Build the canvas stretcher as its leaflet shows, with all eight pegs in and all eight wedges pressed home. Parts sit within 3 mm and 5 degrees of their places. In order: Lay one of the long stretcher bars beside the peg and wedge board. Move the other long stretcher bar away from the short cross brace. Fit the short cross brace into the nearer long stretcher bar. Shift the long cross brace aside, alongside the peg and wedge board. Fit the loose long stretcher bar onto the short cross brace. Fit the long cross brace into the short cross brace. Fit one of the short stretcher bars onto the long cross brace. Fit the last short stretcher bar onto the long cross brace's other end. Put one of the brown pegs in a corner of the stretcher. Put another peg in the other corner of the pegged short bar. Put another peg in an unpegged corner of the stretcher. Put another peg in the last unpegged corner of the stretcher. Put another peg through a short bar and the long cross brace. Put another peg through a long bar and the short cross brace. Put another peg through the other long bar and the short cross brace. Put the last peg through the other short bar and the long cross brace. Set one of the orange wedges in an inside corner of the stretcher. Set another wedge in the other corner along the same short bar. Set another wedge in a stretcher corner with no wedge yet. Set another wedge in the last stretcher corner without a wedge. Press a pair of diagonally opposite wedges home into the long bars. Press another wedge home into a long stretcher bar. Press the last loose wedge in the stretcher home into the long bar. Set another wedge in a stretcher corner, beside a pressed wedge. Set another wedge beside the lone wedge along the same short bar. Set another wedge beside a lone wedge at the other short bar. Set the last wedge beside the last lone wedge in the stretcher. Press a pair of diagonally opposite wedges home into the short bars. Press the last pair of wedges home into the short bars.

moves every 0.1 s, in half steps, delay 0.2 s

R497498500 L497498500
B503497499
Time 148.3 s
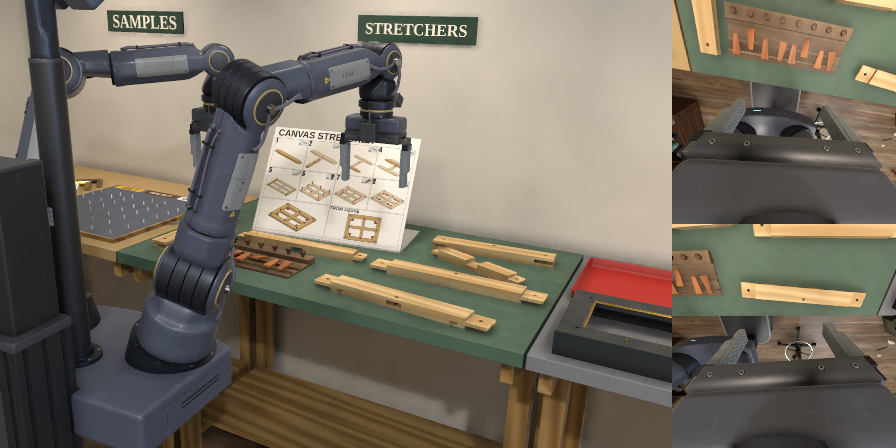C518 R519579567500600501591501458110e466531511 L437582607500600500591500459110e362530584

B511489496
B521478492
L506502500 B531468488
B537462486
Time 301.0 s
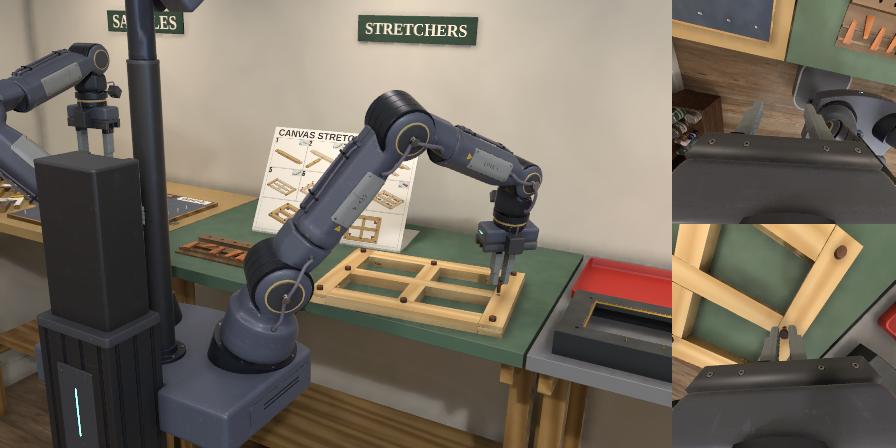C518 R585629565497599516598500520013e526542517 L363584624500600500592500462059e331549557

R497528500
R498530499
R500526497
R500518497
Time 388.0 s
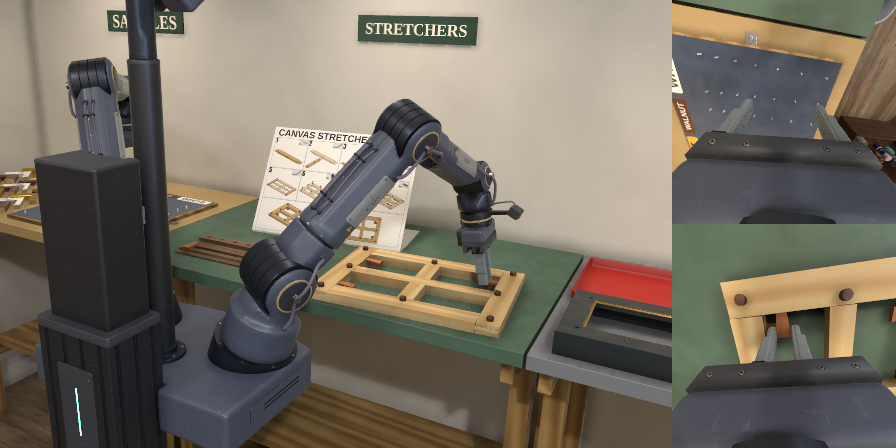C518 R584638586519598491456501410026e531548534 L360607683500600500458500409089e371536606

R500496497
R500484497
R494470500501498498500
R463460510500490497500e482482485
R428458518498482499500
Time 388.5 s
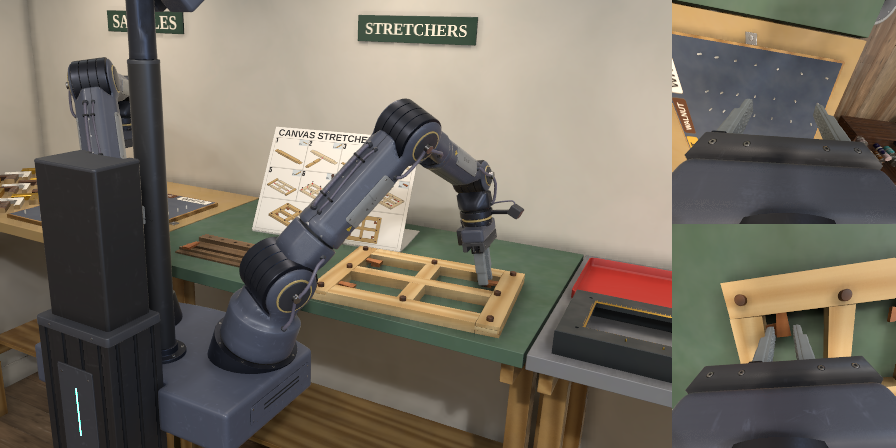C518 R584637586519598491456501410026e531547533 L360607683500600500458500409089e371536606

R401470524498476499500
R385486529498470499500
R379496532500468497500
R379498532500470497500
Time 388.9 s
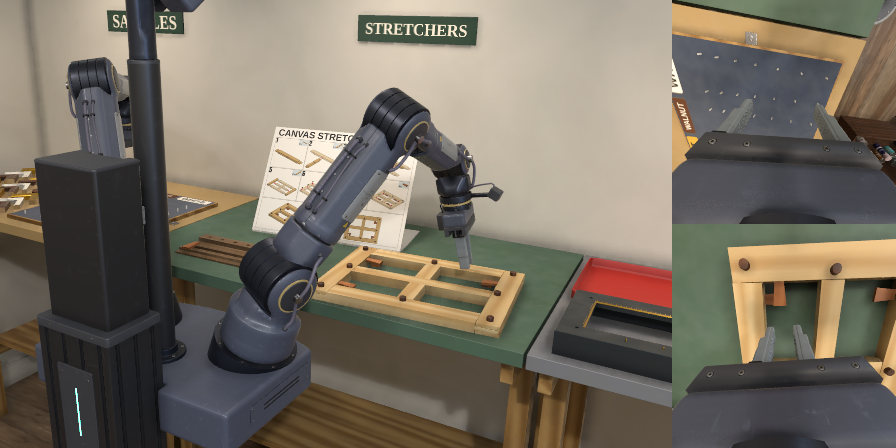C518 R570629590522597493467501406026e525542530 L360607683500600500458500409089e371536606

R378498531498470499500
R381500530500470500500
R376500532501468498500
R379498532500470497500e492498522
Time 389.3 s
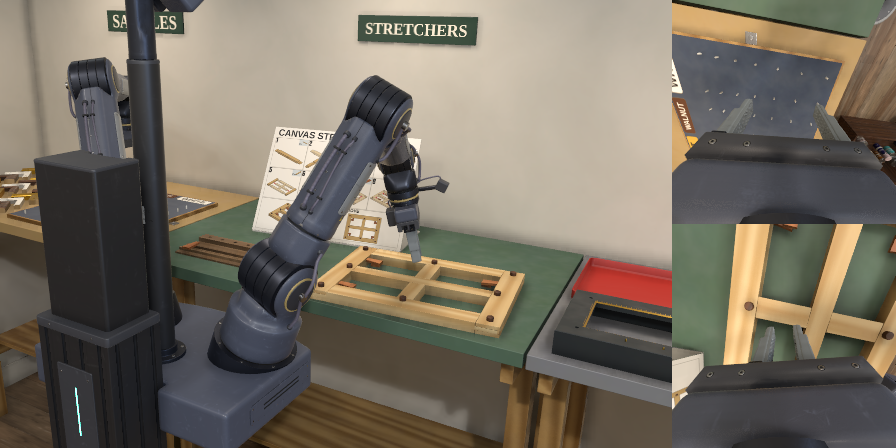C518 R540629598525597499493501400026e516537530 L360607683500600500458500409089e371536606

R378498531500470497500
R378500531500470500500
R376500532500468500500
R376500532501468498500
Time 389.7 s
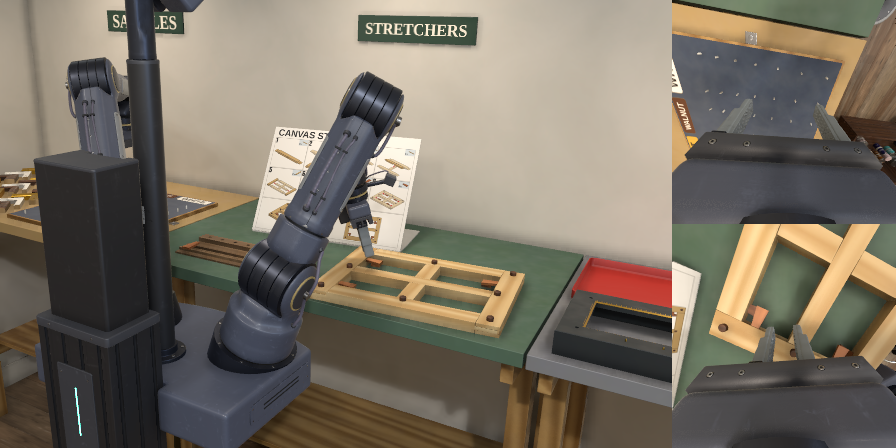C518 R513629605527596505516500401026e514537536 L360607683500600500458500409089e371536606

R381498530501470498500
R378498531501470498500e475512568
R376498532501468498500e469514571
R378500531501468498500e459516570
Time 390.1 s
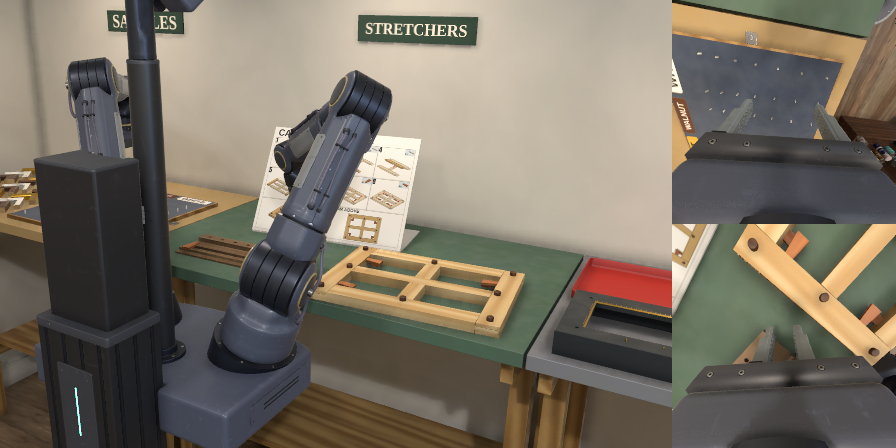C518 R490629612527596510536500407026e510537545 L360607683500600500458500409089e371536606

R375500531501470498500e449516570
R378498531501470498500e443520567
R376498532503468500500e439522564
R378500531503468500500e433524558
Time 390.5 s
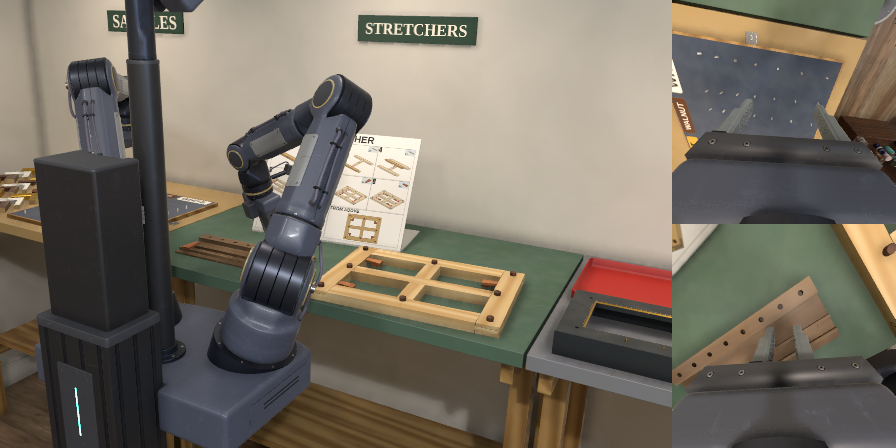C518 R459629620525595518559500419026e498542565 L360607683500600500458500409089e371536606

R378498531503470500500e427526553
R379500529503470500500e422530549
R385504529504470498500e424532544
R394510526504472498500e427534538
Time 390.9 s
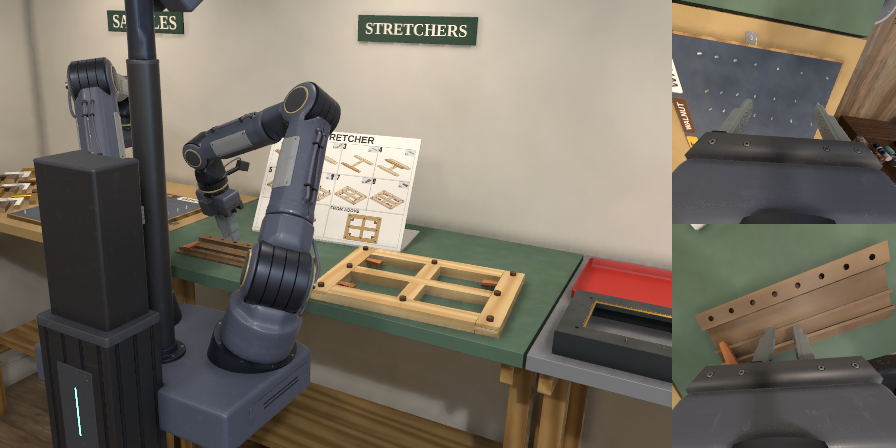C518 R432629627521595524576500436026e481548577 L360607683500600500458500409089e371536606

R421522520503480500500
R448530512502486501500
R475520505
hold
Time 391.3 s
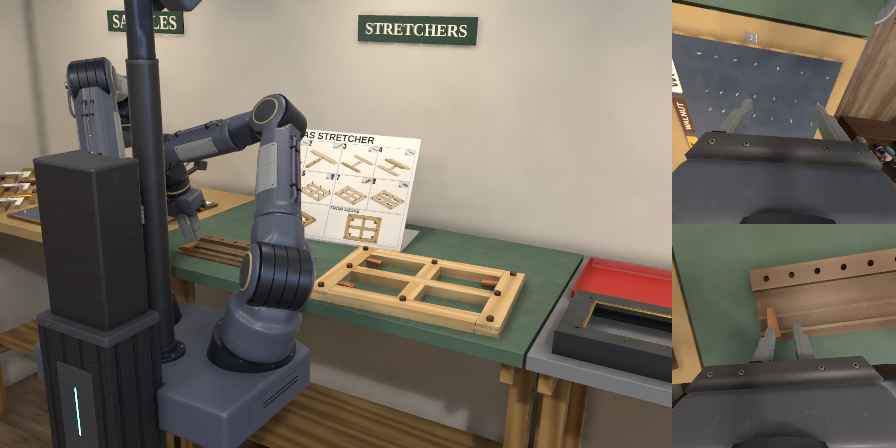C518 R412633633517594529587500450026e468554583 L360607683500600500458500409089e371536606

hold
hold
R501500498
hold
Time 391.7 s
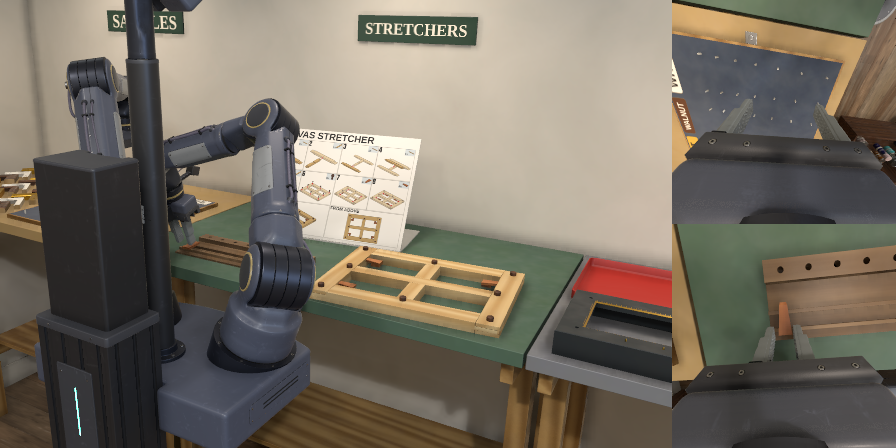C518 R410634633516594530588500452026e468555584 L360607683500600500458500409089e371536606

hold
R503500497
hold
hold
hold
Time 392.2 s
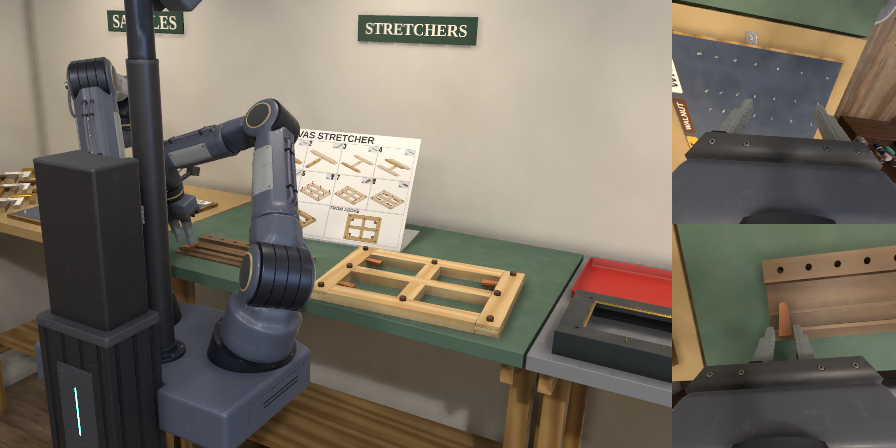C518 R410635633516594530588500452026e468555584 L360607683500600500458500409089e371536606

R501512496
R503524497501498498500
R501518498
R501504498
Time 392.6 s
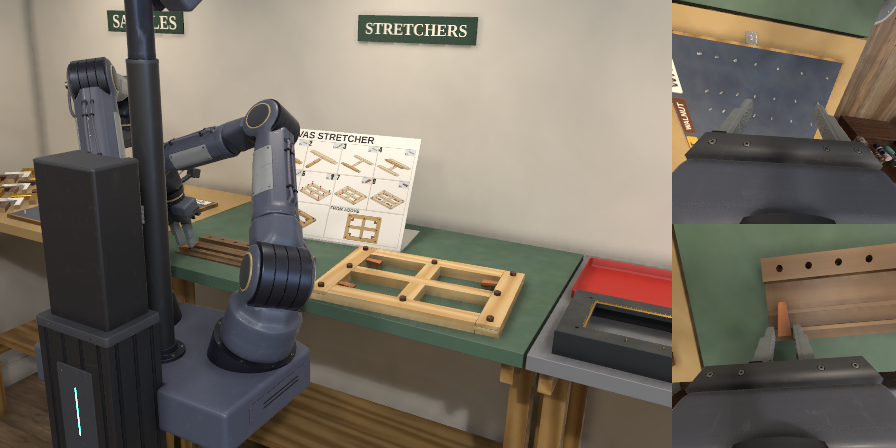C518 R410637633516594530588500452026e467556584 L360607683500600500458500409089e371536606

hold
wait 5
R501498498500500500492
hold
hold
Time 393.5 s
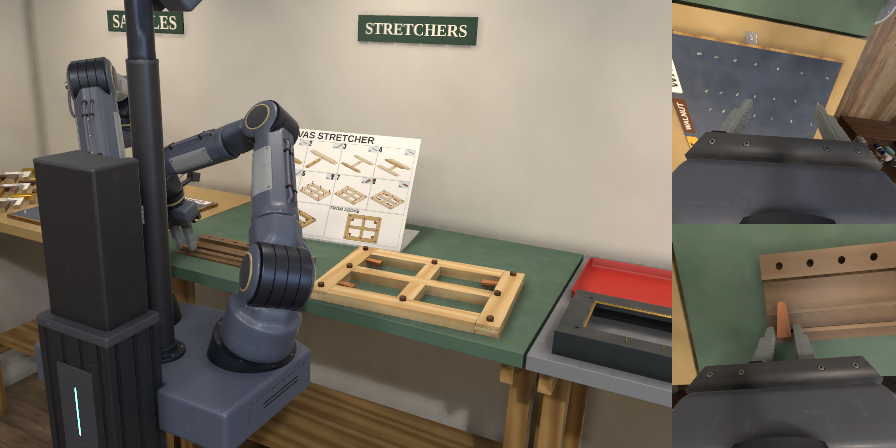C518 R410638633516594530588500453026e467556584 L360607683500600500458500409089e371536606

hold
R501492496
R501480496
R517466489500504500500
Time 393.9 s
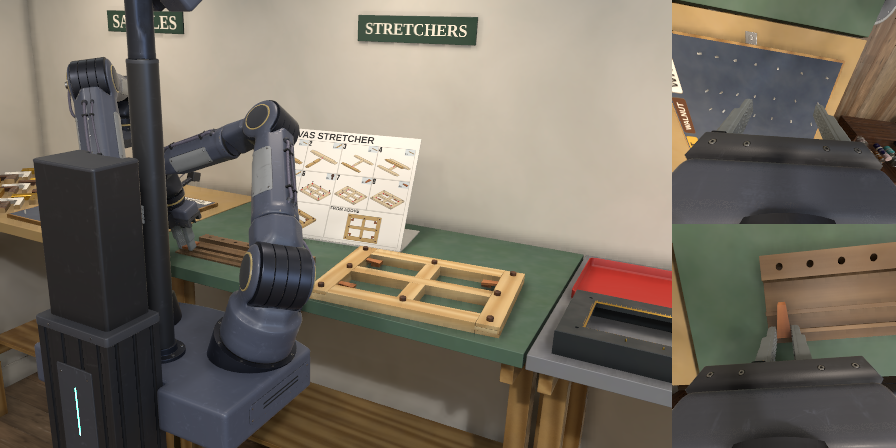C518 R410638633516594530588500453021e467555584 L360607683500600500458500409089e371536606

R549454473500514500500
R581458456500522500500e562460463
R604476444500528500500e576460456
R614492439500532500500e575462448
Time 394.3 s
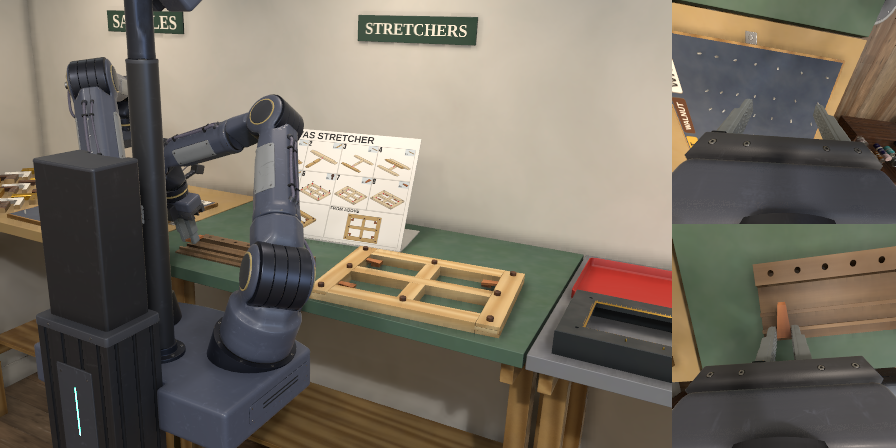C518 R417630630518594529585500447021e475549578 L360607683500600500458500409089e371536606

R614496439500532500500e570464441
R616498436498532499500
R616500436498532499500
R615500437500532500500
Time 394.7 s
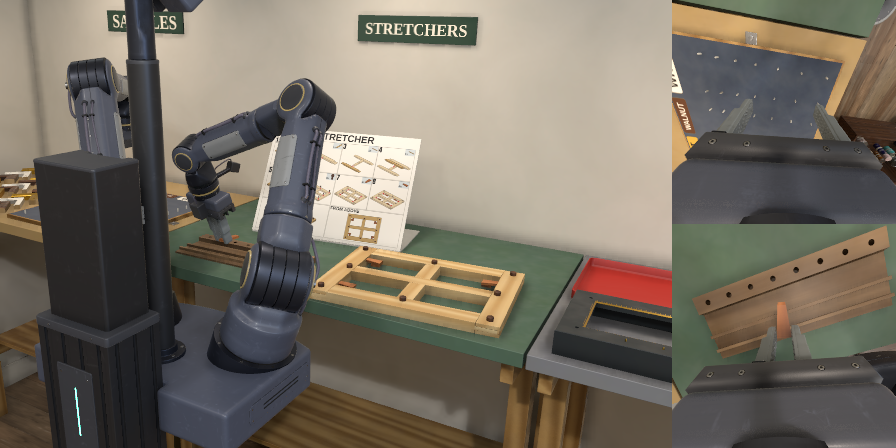C518 R442628617524594525570500429021e491540565 L360607683500600500458500409089e371536606

R618500437500534500500
R618498437498534499500e549480413
R615498437498532499500e540484411
R618500434498532499500e530486402
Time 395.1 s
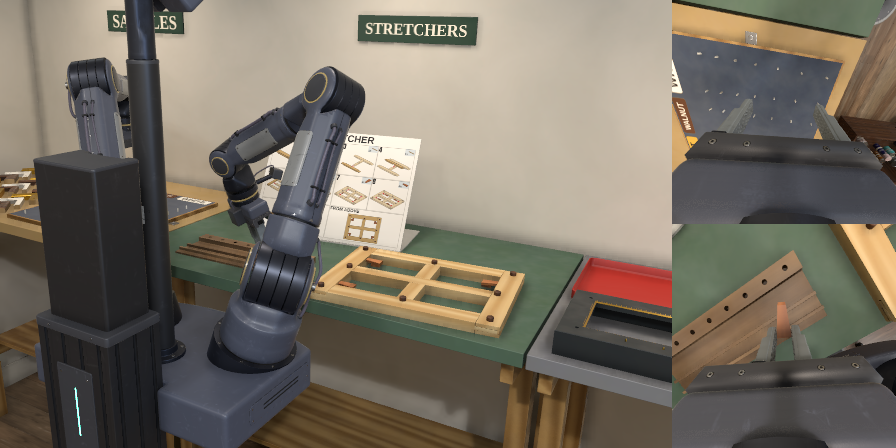C518 R467629604529594518551500414021e503535547 L360607683500600500458500409089e371536606

R614500436500532500500e516488404
R612498438500532500500
R615498437498532499500
R616498436498532499500
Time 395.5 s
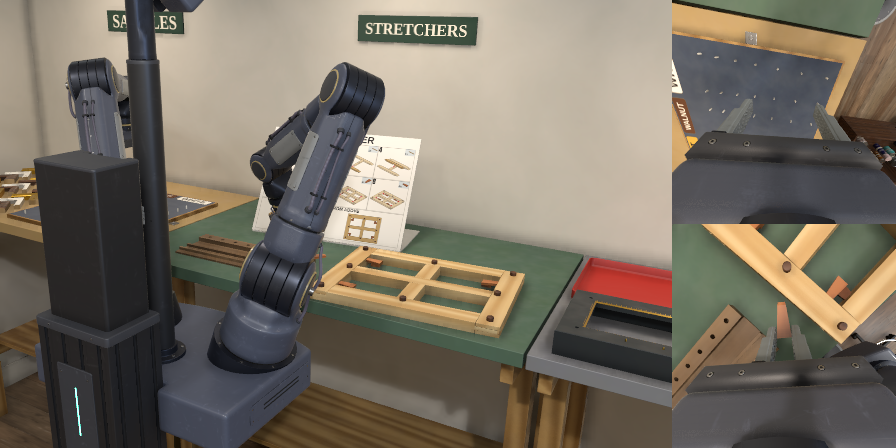C518 R492629590533594510528500404021e507532525 L360607683500600500458500409089e371536606

R615498437500532500500
R614498436501532498500
R614498436500532497500
R615498437498532499500
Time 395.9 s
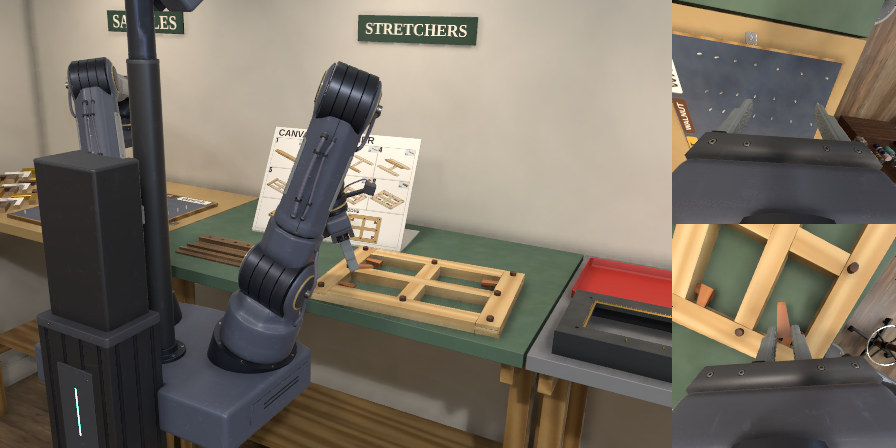C518 R517629577533594502504500400021e503531509 L360607683500600500458500409089e371536606

R617498439498532499500
R614500439501532498500
R611502439501532498500
R597508446498528499500
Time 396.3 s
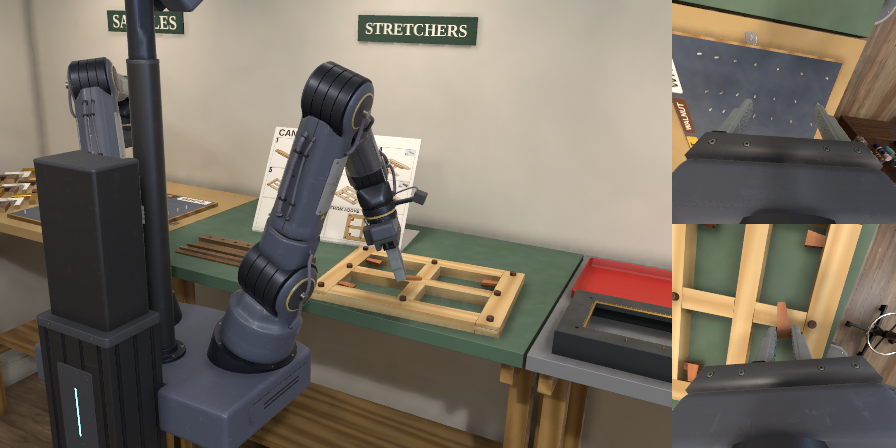C518 R542629563533594493480500402021e500531506 L360607683500600500458500409089e371536606

R583518454498522499500
R556530471500514497500
R524538487
R505532497500502500500
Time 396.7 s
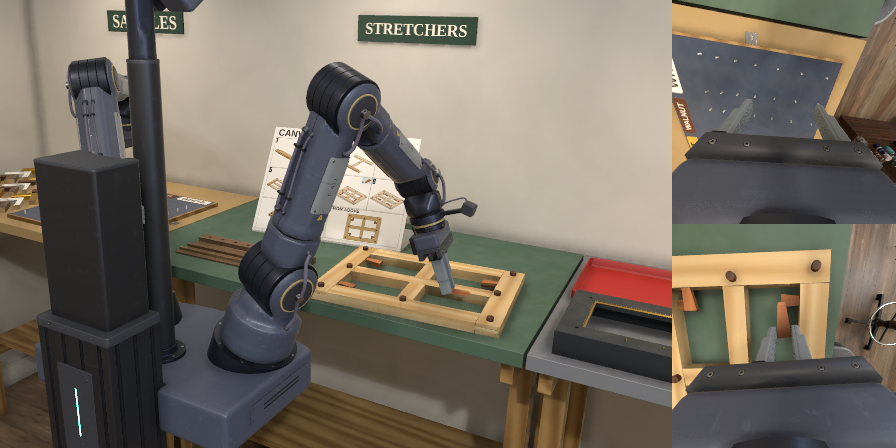C518 R561632552531594487461500408021e505532510 L360607683500600500458500409089e371536606

R499514502
R499502502
hold
hold
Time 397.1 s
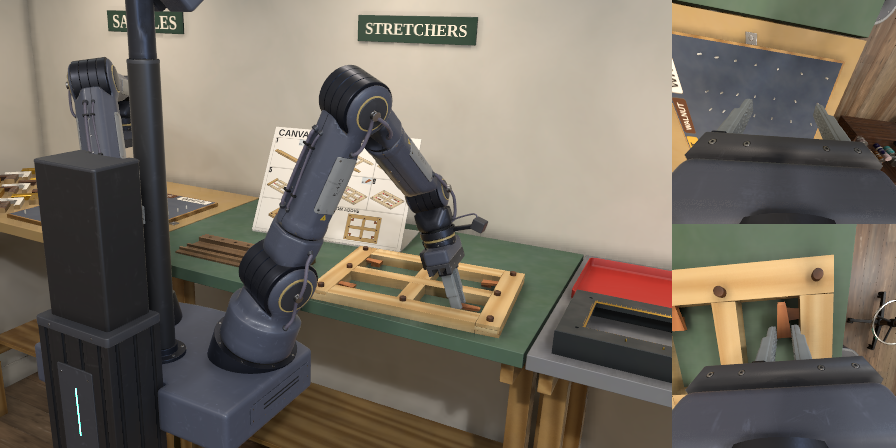C518 R563637552531594486460500408021e508532512 L360607683500600500458500409089e371536606

hold
hold
R498500499
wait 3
R501500496
R505502491499502502500
R512502489
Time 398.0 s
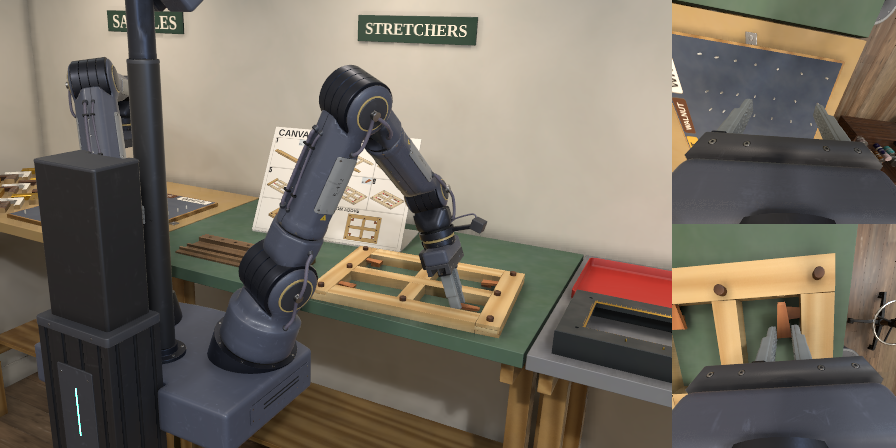C518 R563637552531594486460500408021e508532512 L360607683500600500458500409089e371536606

R517500489
R519498490
R519498490
hold
